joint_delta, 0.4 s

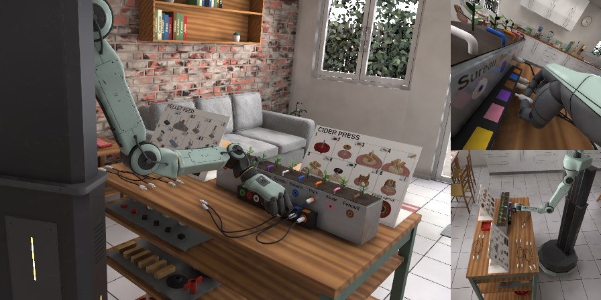R joints 44 16 73 -51 -74 96, 383 -520 876, 5 -34 -94, -61 -76 24, 0, tips 24 42 129, 25 67 130, 8 54 76, -13 52 67. Torso joints 767. Base. Camera -909 -567 1468, 94 18 -28, 20 -98 5

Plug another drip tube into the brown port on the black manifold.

R505502502508522469501t501508497i502490494m500500500r500500500 B500500500
